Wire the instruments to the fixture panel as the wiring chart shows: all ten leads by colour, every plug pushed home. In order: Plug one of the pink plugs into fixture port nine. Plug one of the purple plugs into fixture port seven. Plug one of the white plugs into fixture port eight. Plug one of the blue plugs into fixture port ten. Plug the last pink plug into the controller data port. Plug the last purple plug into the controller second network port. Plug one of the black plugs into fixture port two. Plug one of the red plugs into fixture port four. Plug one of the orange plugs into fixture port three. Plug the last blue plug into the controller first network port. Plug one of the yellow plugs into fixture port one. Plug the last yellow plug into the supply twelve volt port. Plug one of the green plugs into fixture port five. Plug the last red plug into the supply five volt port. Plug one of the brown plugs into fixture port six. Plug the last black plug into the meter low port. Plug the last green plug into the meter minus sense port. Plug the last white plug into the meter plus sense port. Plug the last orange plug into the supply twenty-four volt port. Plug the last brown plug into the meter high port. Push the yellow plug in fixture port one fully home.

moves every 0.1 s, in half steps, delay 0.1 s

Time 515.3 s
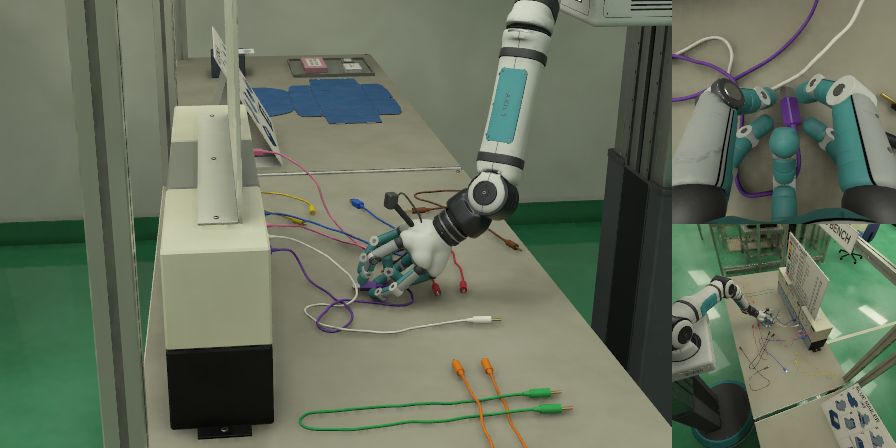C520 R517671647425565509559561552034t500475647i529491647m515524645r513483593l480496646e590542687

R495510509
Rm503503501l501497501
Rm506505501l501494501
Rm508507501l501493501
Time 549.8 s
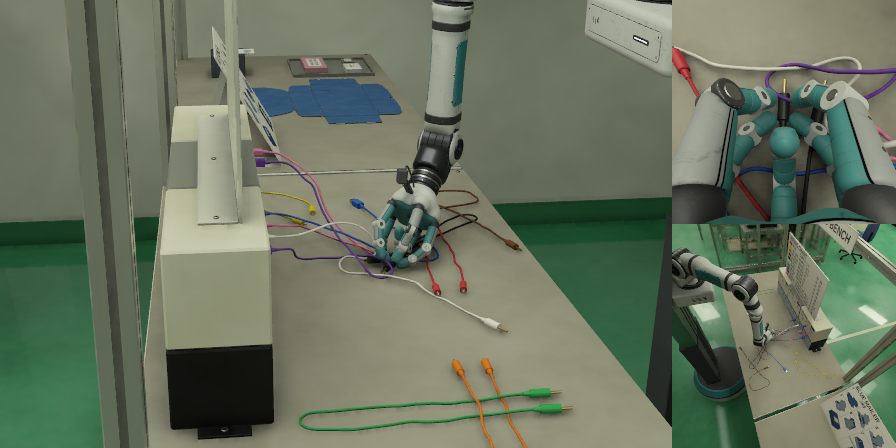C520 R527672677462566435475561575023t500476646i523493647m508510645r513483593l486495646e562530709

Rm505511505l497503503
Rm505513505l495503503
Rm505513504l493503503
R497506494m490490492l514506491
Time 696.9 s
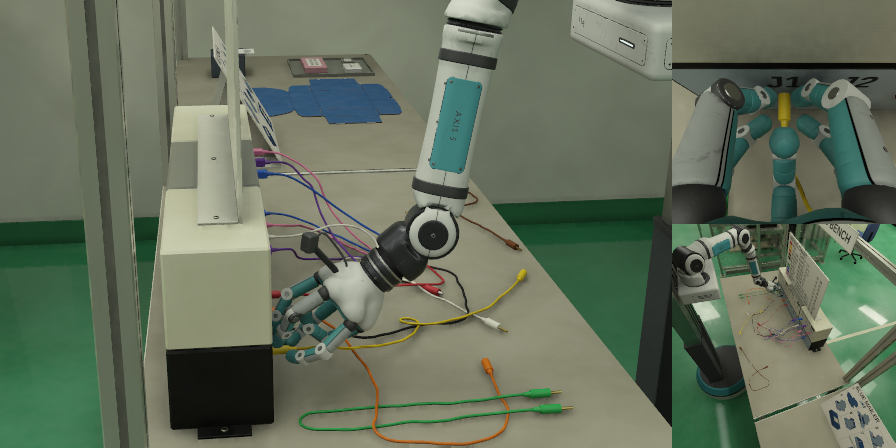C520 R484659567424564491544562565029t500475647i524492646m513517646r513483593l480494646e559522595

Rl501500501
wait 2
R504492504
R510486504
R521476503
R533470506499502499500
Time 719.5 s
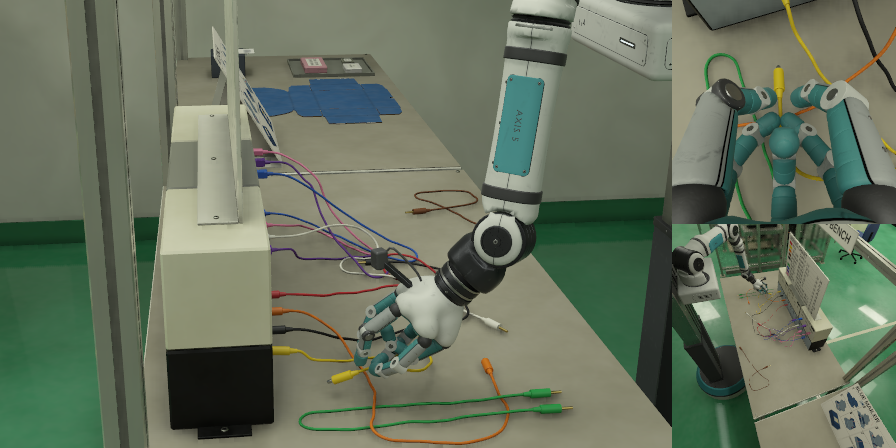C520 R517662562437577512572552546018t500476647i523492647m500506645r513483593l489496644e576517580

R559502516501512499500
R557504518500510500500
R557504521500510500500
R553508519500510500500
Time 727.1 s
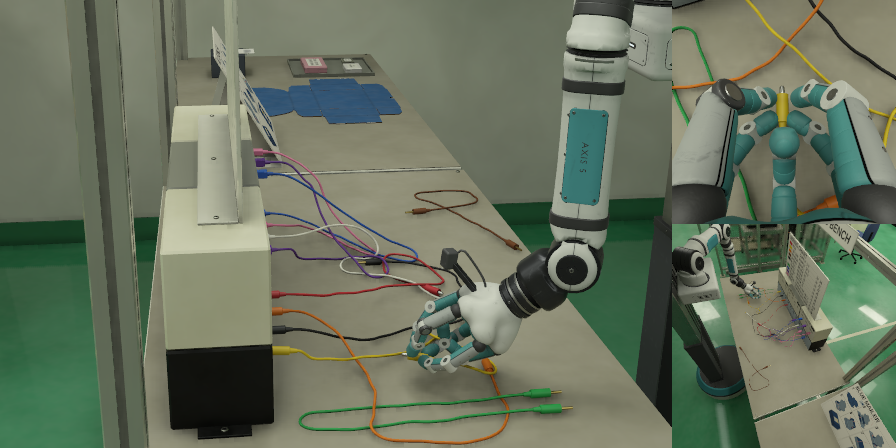C520 R532664571427566520567561543021t500476647i523492647m508506643r513483593l489493643e585522573

R503488503
hold
R500498503
hold
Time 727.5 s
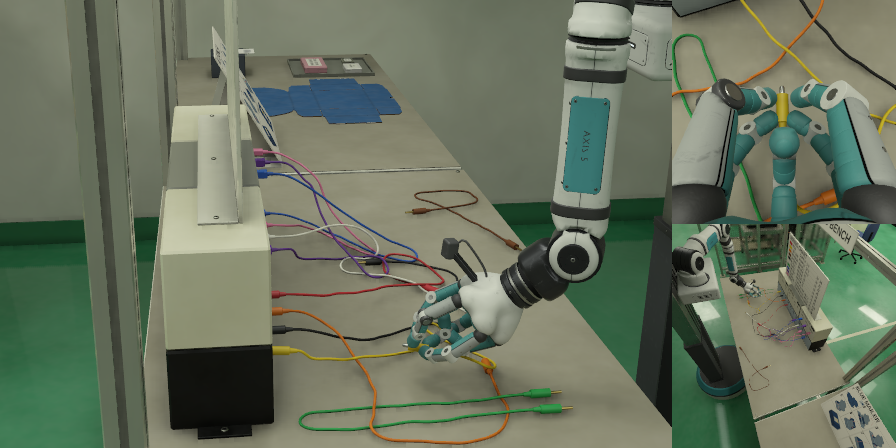C520 R533662571427566520567561543021t500476647i523492647m508506643r513483593l489493643e586520573

hold
hold
R500486503
R497472503500496500500
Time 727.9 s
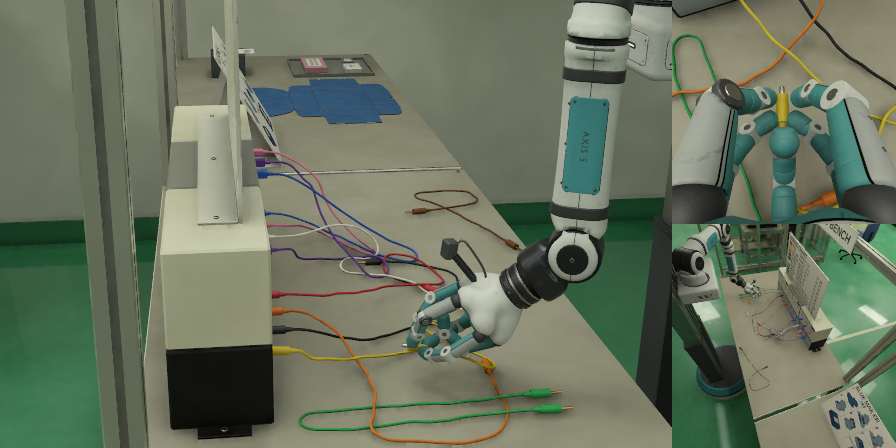C520 R532661571427566520567561543021t500476647i523492647m508506643r513483593l489493643e585519574

R492450503500492500500
R486434506500490500500
R475420507500486500500
R465416508500484500500
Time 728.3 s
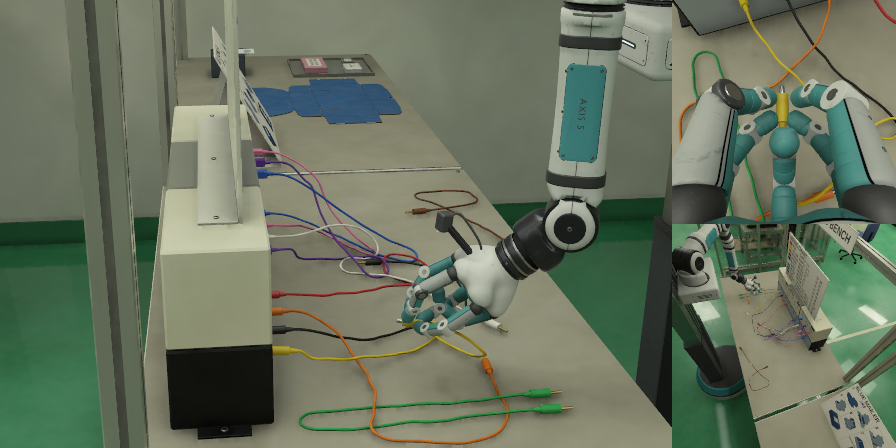C520 R529648571426566514563561548021t500476647i523492647m508506643r513483593l489493643e583506577

R449424510500482500500
R435436514500482500500
R423446516499480499500
R414454516499480499500
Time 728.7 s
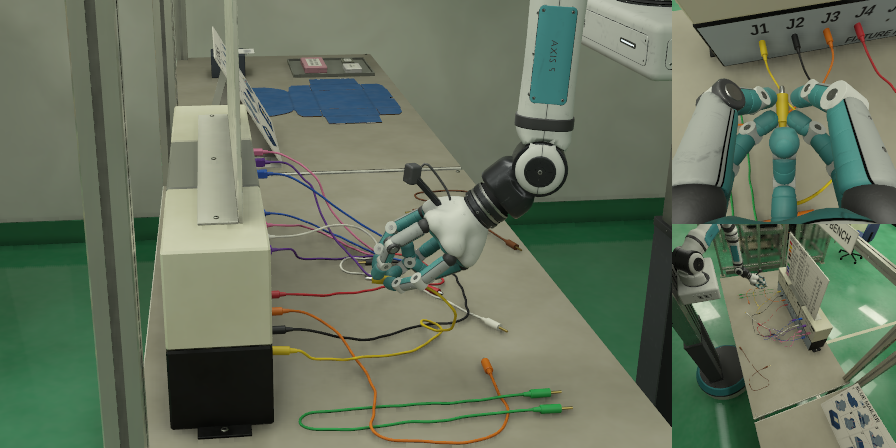C520 R515633573425566503556560557021t500476647i523492647m508506643r513483593l489493643e575492588

R414462516500482500500
R420474513500484500500
R431490507500488500500
R444504505500490500500
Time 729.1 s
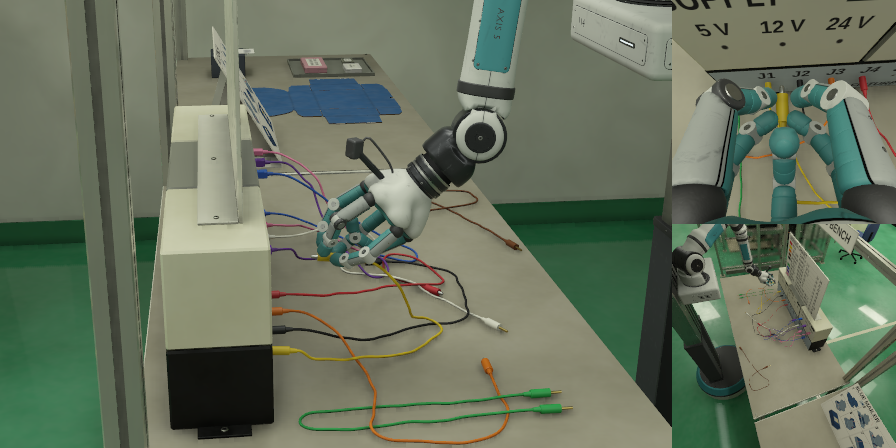C520 R497628575426567495550560563021t500476647i523492647m508506643r513483593l489493643e566489599

R458516502
R469518501
R483512501
R490504502
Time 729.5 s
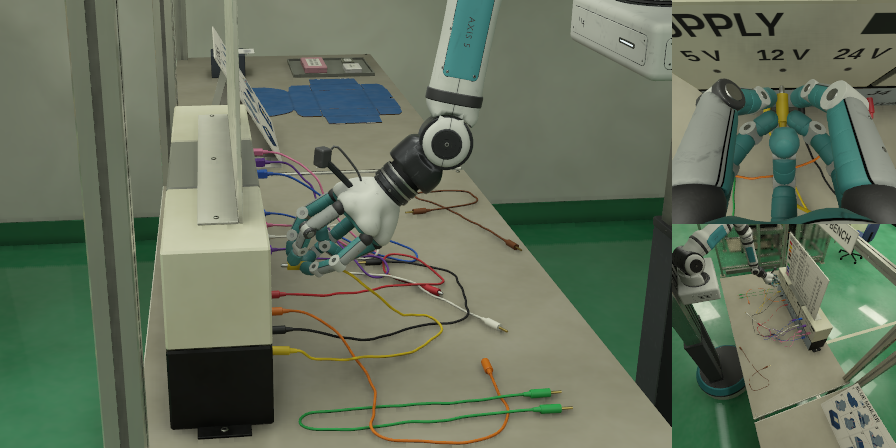C520 R490632575426567493548560564021t500476647i523492647m508506643r513483593l489494643e563493600

hold
hold
hold
R499498501
R493498502499500499500
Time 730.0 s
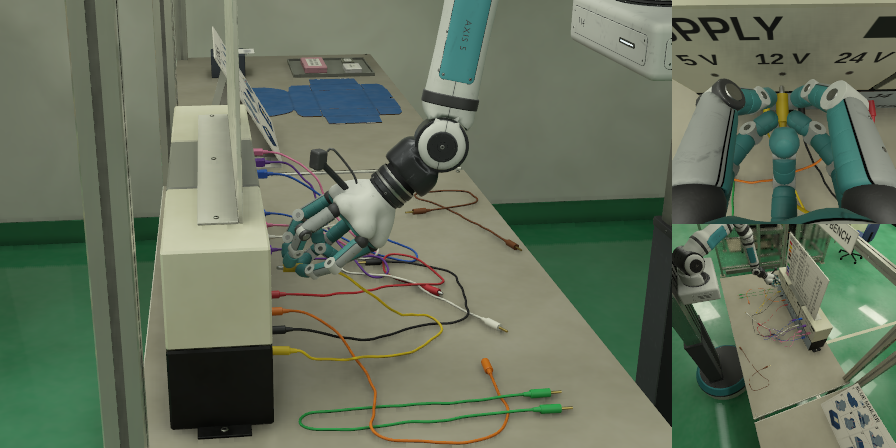C520 R488632575426567493548560564021t500476647i523492647m508506643r513483593l489494643e562494601

R489496503
R487496502500500497500
R486496501
R489498500
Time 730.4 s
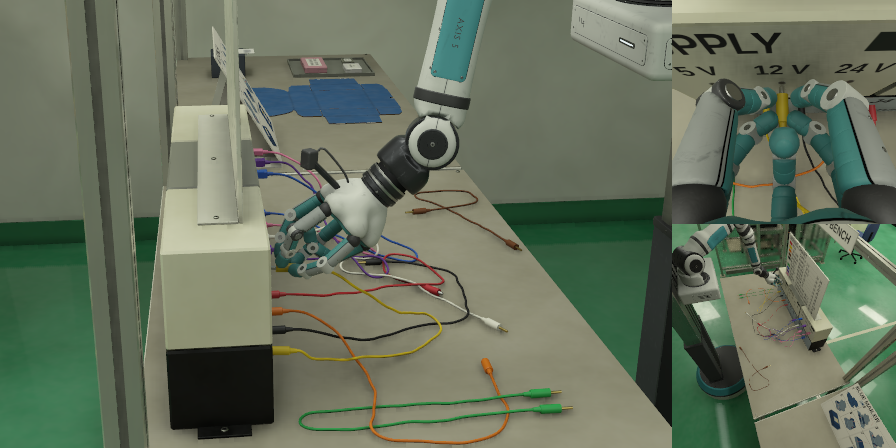C520 R486632575427568493549559564021t500476647i523492647m508506643r513483593l489494643e561494602

R492498500
R493496502
hold
R496496502
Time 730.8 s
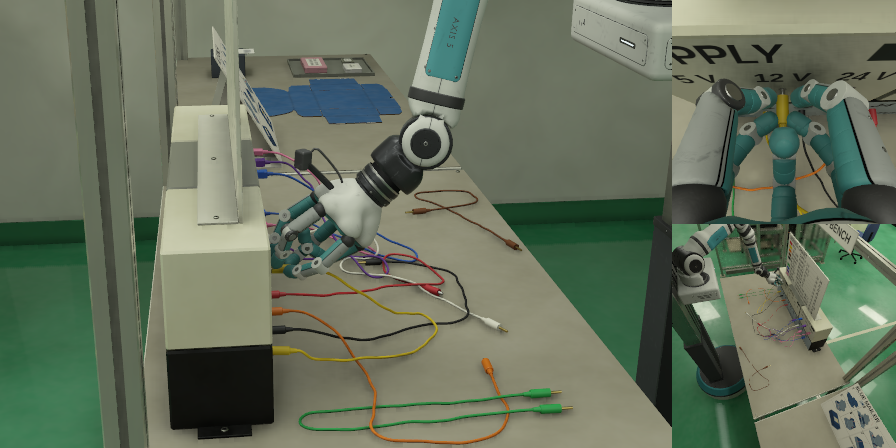C520 R484632574427568493549559564021t500476647i523492647m507507643r513483593l489494643e560495602

hold
hold
R496494502499500504500
R493492502499500507500
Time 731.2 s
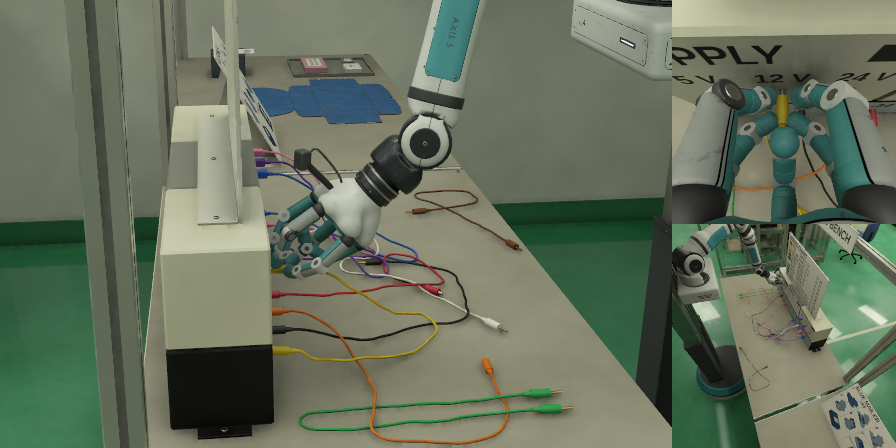C520 R484632574427568493549559564021t500476647i523492647m507507643r513483593l488495643e560495602

R492492500499500510500
R490492502499500510500
hold
hold
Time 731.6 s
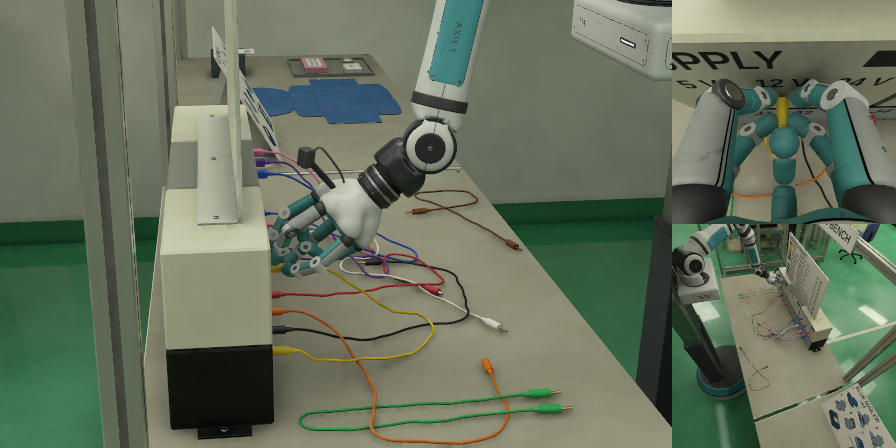C520 R483631574424564492546562564021t500476647i523492647m506508643r513483593l488496643e560496602

hold
Rm504506500l493498500
hold
Rm504506500l494497500
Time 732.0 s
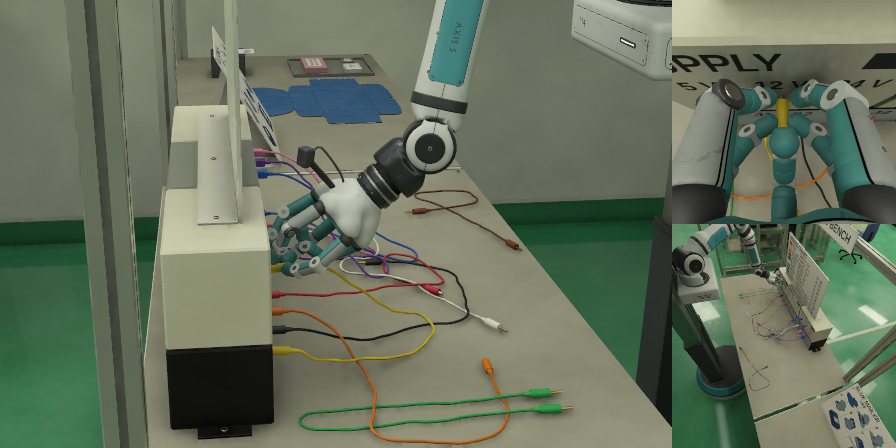C520 R483631574423564492545562564023t500477646i523492647m508511642r513483593l484495642e560496602

Rm504506500l493497499
Rt500498500i501500500m504506499
Ri502500500m503504499l497499500
hold
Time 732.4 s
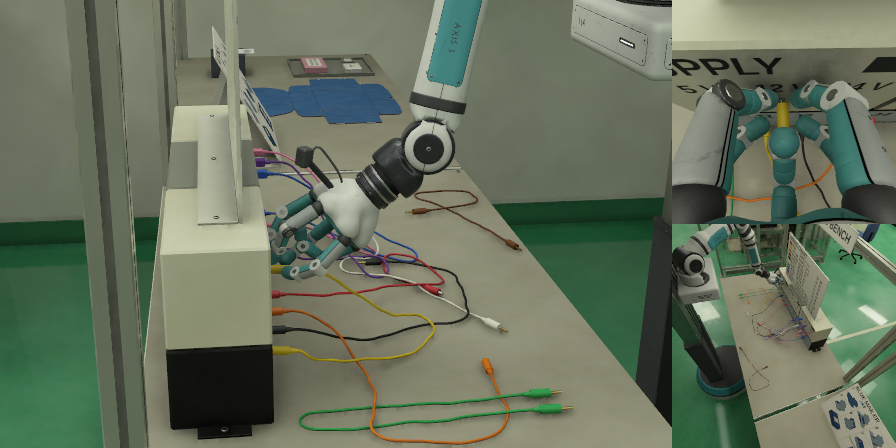C520 R482631574423564492545562564028t500477646i523493646m513518642r513483593l478493642e560496602

Rt500497500i503499500
Ri503498501
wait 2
R504498501
R509500503
R516504504500498500500t500501502i498500501
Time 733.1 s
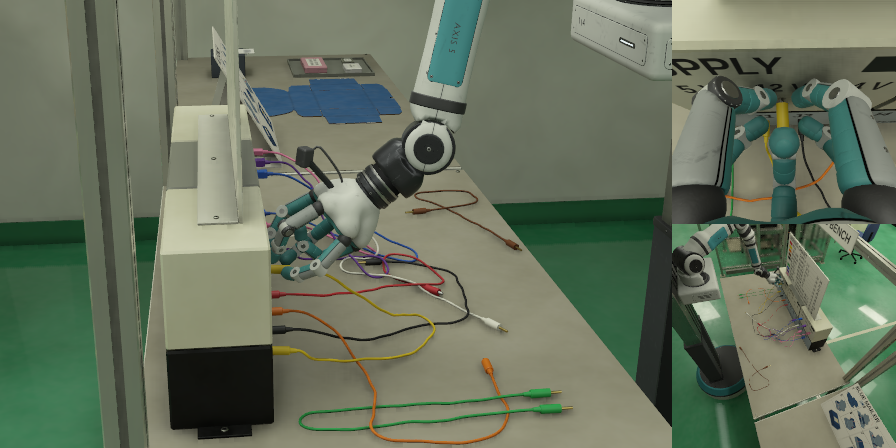C520 R483631574423564492545562564030t500475645i525492647m513518642r513483593l478493642e560496601

R520506505t500501501i498501500m499499502l501501501
R516504504499498499500m498497502l503501502
R511502502499498499500m497496501l505502501
R507500504m498498502l504501502
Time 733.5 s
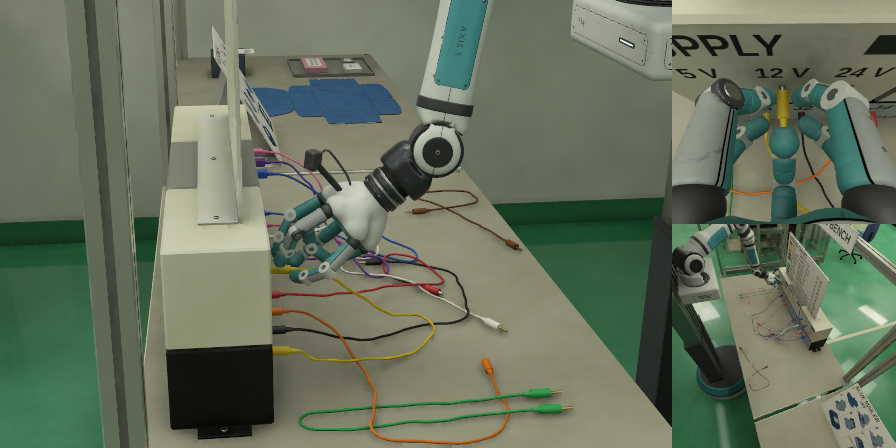C520 R486632575424564491545562564029t500475647i524492647m513518643r513483593l478493643e560496601

Rm500500502l501500502
Rm501501503
Rl499500501
Rm496494500l507502500
Rm494492498l508503499
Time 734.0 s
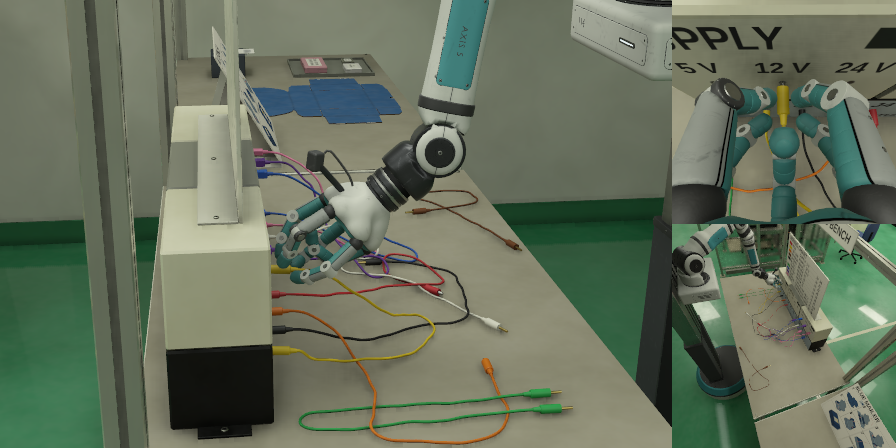C520 R486633575424564491545562564028t500476646i523492647m512517647r513483593l481494646e560496601

Rm494492497l509503498
Rm493491495l511503495
Rm493491495l511503495
Rm493491495l511504495
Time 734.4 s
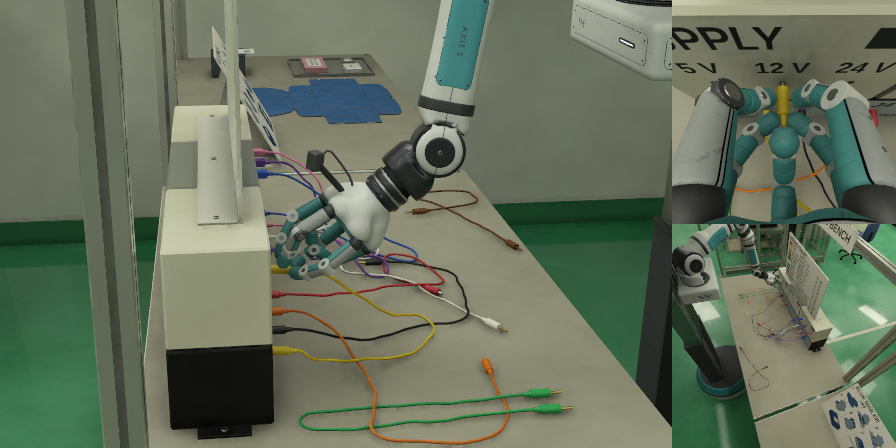C520 R486633575424564491545562564021t500476646i523492647m506508644r513483593l491497644e560496601

Rm492491494l511504494
Rl511505493
hold
hold
R499492501
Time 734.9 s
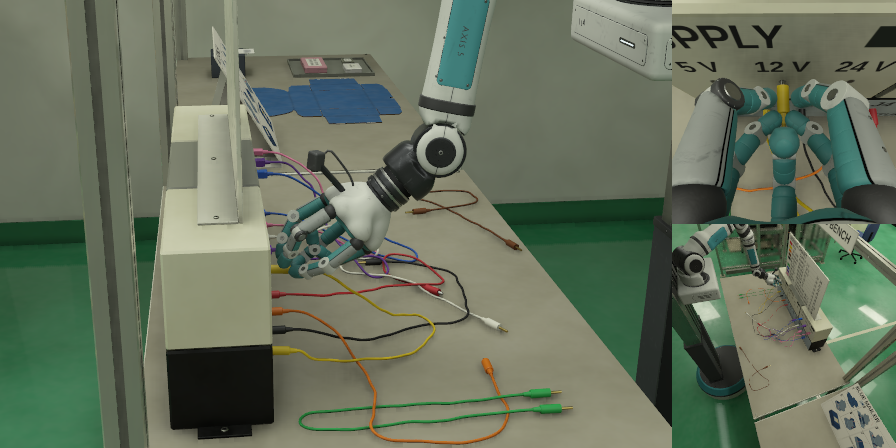C520 R487633575424564491545562564020t500476646i523492647m506506645r513483593l492496645e561496601

R497490500
R494490500
R490490499
R487490499
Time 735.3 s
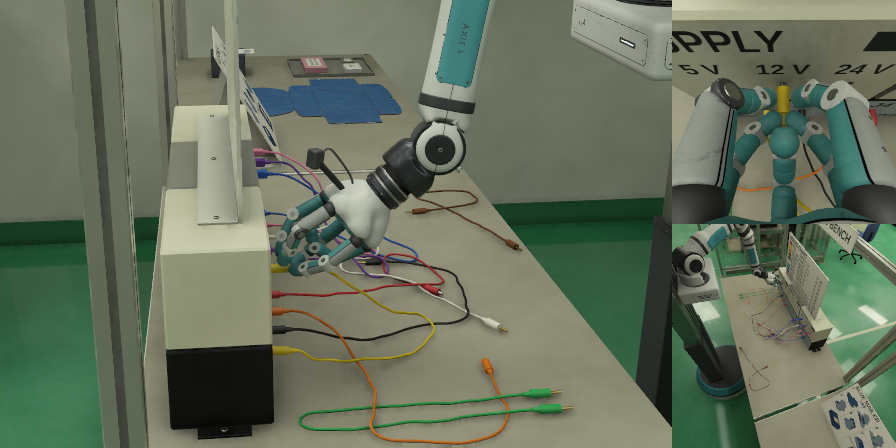C520 R486632575424564491545562564020t500476646i523492647m505507645r513483593l491497645e561495601

R486492501
hold
hold
hold
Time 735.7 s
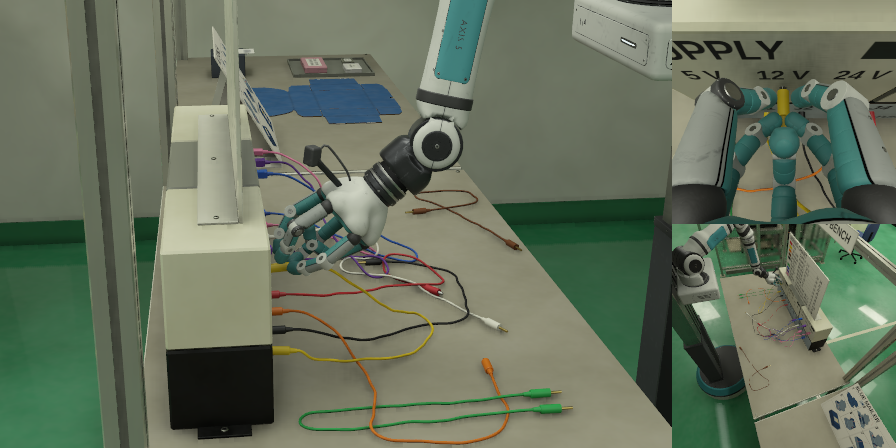C520 R486631574424565491545562565021t500476646i523492647m504508645r513483593l490498645e561495602

R487496499
R483496498
R482496499
R480496501
R482498499
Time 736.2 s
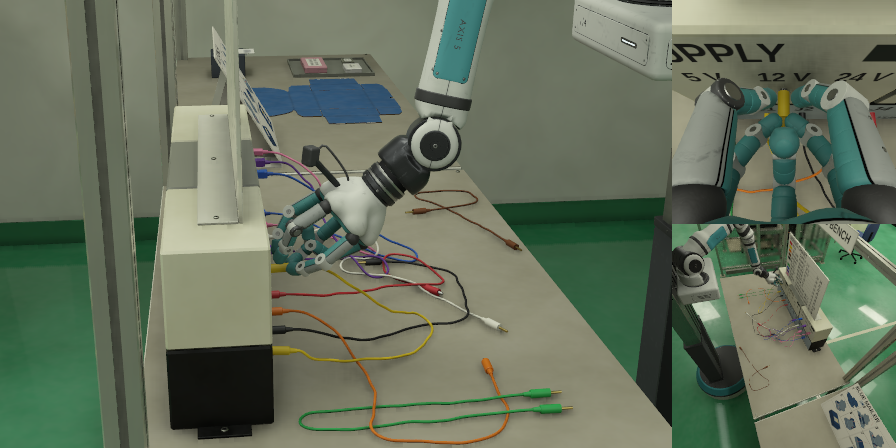C520 R485631574424565491545562565021t500476646i523492647m504509645r513483593l490499645e560495602

R489498500
R493498502
R497500503
hold
